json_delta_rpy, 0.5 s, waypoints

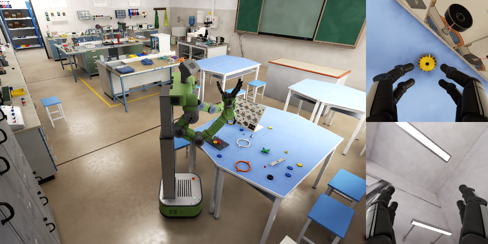R 325 -238 764, -8 -8 99, -99 -8 -9, 126, tips 18 -74 147, 18 74 147, -18 74 147, -18 -74 147. L 569 467 33, 0 -1 -100, 96 -27 0, 53, tips 18 34 147, 18 -35 146, -18 -34 147, -18 34 146. Base. Camera 10 -1520 1233, 1 86 -51, 100 -1 0

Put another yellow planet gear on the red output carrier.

{"right": {"position": {"x": -0.4, "y": -0.3, "z": -0.1}, "rotation": {"roll": 0.1, "pitch": 0.0, "yaw": 0.0}, "thumb": {"thumb_x": 0.0, "thumb_y": 0.1, "thumb_z": 0.0}, "index": {"index_x": 0.0, "index_y": -0.2, "index_z": 0.1}, "middle": {"middle_x": 0.0, "middle_y": -0.2, "middle_z": 0.1}, "ring": {"ring_x": 0.0, "ring_y": 0.2, "ring_z": 0.1}}, "left": {"position": {"x": -1.1, "y": 0.5, "z": -17.9}, "rotation": {"roll": -0.1, "pitch": -0.3, "yaw": -1.2}, "thumb": {"thumb_x": 0.0, "thumb_y": -0.1, "thumb_z": 0.0}, "index": {"index_x": 0.0, "index_y": 0.6, "index_z": -0.1}, "middle": {"middle_x": 0.0, "middle_y": 0.2, "middle_z": 0.0}, "ring": {"ring_x": 0.0, "ring_y": -0.4, "ring_z": 0.1}}, "base": {"forward": -0.1, "left": -0.2, "turn_left": 0.0}}
